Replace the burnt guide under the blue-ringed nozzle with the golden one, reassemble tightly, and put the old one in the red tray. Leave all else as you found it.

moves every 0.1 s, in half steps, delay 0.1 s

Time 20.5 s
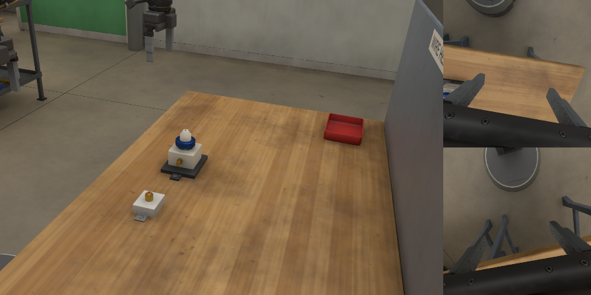C528 R377598485500600500536500593110e379508427 L462592562500600500536500593110e423508608

hold
B503500502
B512500506
B525500513
B537501520
B546501525
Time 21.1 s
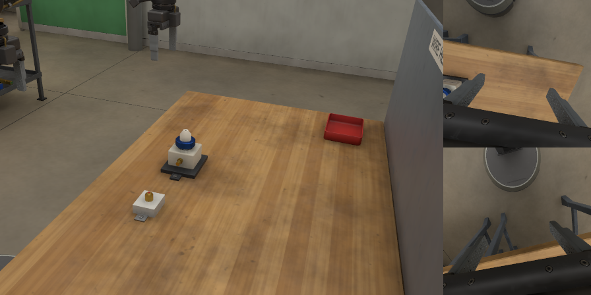C528 R386598484501600500533500594110e392508427 L469591565500600500533500594110e429508609

L508506501 B554501527
B560502530
B563502534
B563502533
R501500502 B561502531
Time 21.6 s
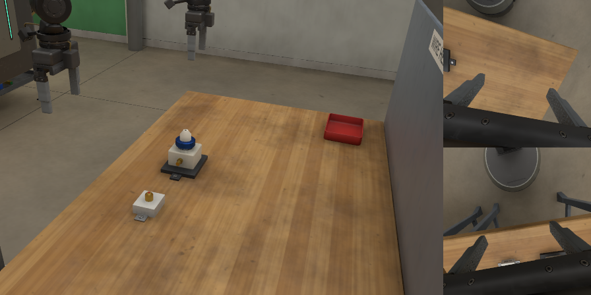C528 R422598484500600500521500598110e433508427 L494592574500600500521500598110e448509613

L498500501 B556502529
B549501525
B541501520
B530501516
L496496498 B519500510
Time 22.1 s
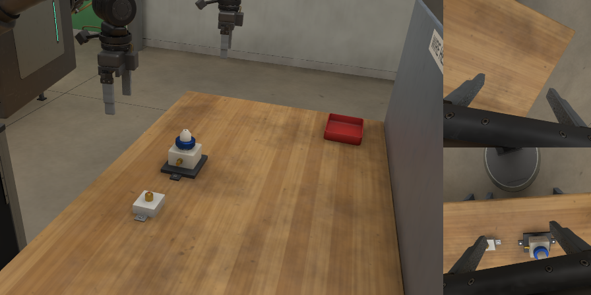C528 R449599487500600500512500599110e465508432 L513592583499600500512500599110e463509618

hold
hold
R493498498
hold
hold
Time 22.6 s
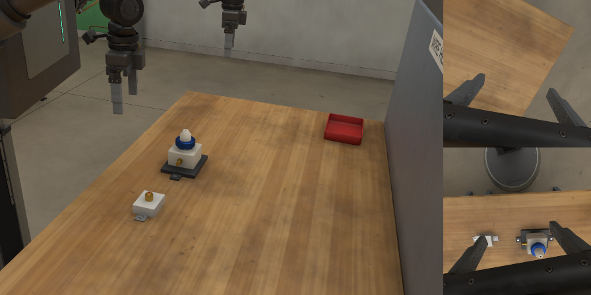C528 R450598487500600500512500599110e467508432 L513591583500600500512500599110e464508617

hold
hold
hold
R497500500500504500500
R506502501500528500500
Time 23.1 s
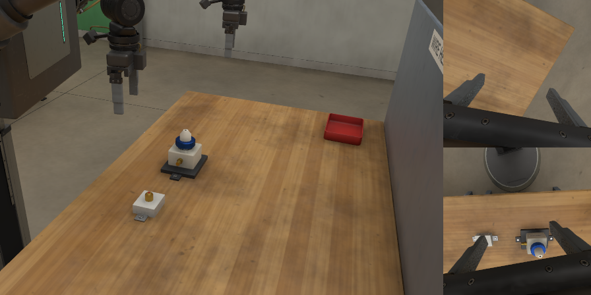C528 R450598487500600500513500599110e467508432 L513592583500600500512500599110e464508617

R514504502500556500500
R522506503500588500500
R525508504500610500500
R527508503500622500500e503506500
R528508504500626500500e494486505
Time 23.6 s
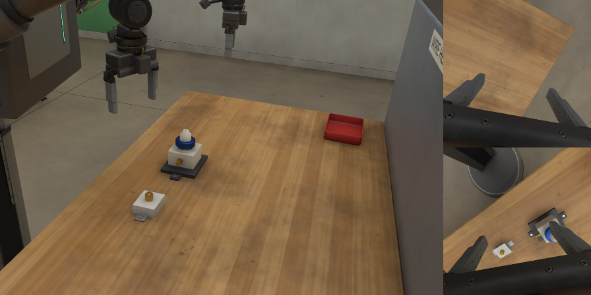C528 R456600488500600500578500563110e468510431 L514592584500600500512500599110e464508617

R528508504500626500500e494488505
R526508505499624498500e501502502
R528508504499624498500e507516500
R528508504500626500500e508518501
R528508504502626499500
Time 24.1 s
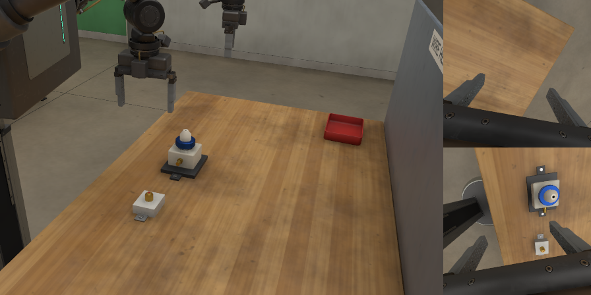C528 R463602489499600500591500458110e468511432 L514592584500600500512500599110e464509617

R528508504499624498500e507512502
R527510503500624500500e499498506
R526508505500624500500e499498506
R528508504499626498500e505510504
R528508504500624500500e510522503
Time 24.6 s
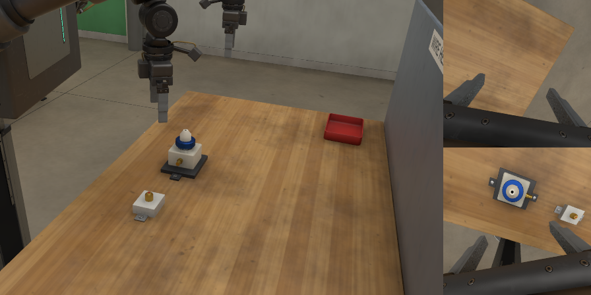C528 R470604491500600500505500400110e469513433 L514592584500600500512500599110e464509617

R528508504500624500500e502504506
R528508504500624500500e500500510
R526508505499624498500e505510506
R526508505499626498500e510522503
R528510504500626500500e503506508
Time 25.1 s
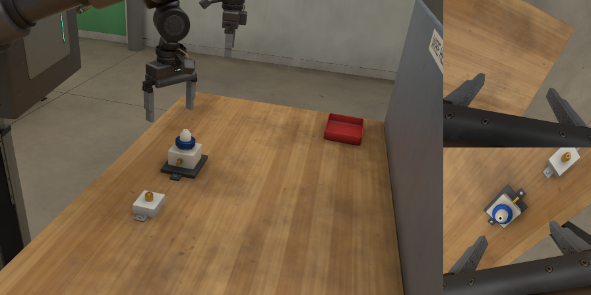C528 R477606492500600500413500450110e471516435 L514592584500600500512500599110e464508617

R530510503500624500500e502504509
R528508504500624500500e505514506
R524508505500618500500e503508508
R520506503499596498500e500500507
R516504501499570498500e502504506
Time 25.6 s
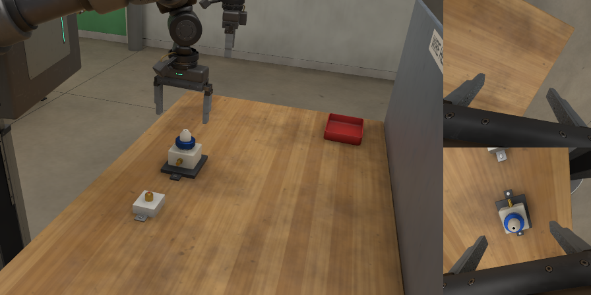C528 R484609493500600500412500547110e471517437 L514592584500600500512500599110e464508617

R508502501500540500500e503506500
hold
hold
hold
R500522500500500500460
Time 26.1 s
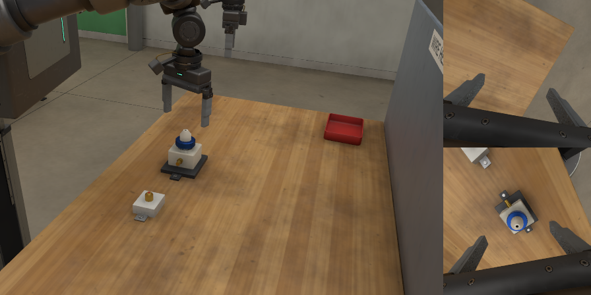C528 R485609493500600500422500562110e472518437 L514592583500600500512500599110e464508617

R500544500500500500460
R503562500500500500460
R503568500502498499471
R501560502
R500544500500500500500
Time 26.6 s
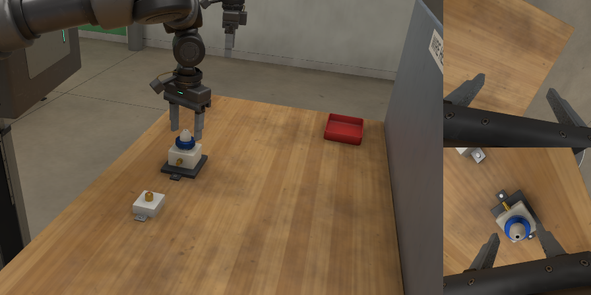C528 R485623493500600500421500562064e475529438 L514592584500600500512500599110e464508618

R498524501
R497512500
R499504498
hold
hold
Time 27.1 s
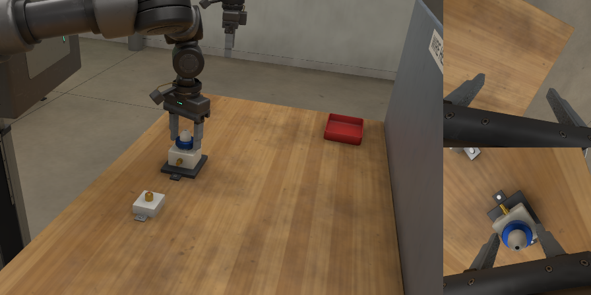C528 R485627493500600500421500562064e475532439 L514592584500600500512500599110e464508617

R500500500500500500460
R500500500500500500460
R500500500500500500460
R502500499499500498460
R502500499499500498490
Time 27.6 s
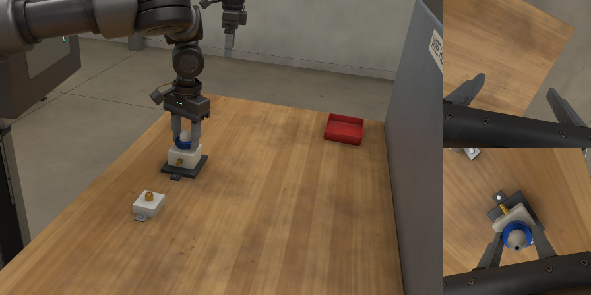C528 R485627493500600500421500562048e475532439 L514592584500600500512500599110e464508617

R500500500500500500490
R500500500500476500490e496486505
R500498500500434500500
R500498500500400500500
R500498497500386500500
R500498497500384500500e492472513
